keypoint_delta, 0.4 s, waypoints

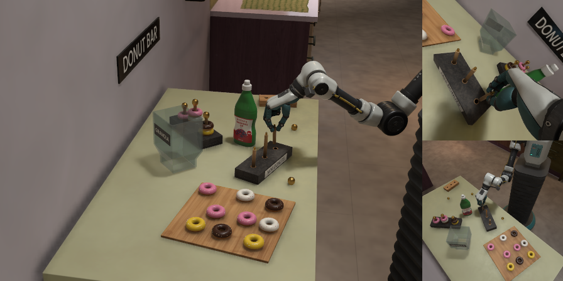R 230 821 1754, -5 100 0, -100 -5 7, 3, tips 15 38 124, 24 57 125, 6 54 125, -10 43 57, -21 41 52. Base. Camera 935, 1 45 89, 100 -1 0

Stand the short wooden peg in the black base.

R503504498495500500504501499t500505498i499497499m500499499r500500500l500500500 B500500500
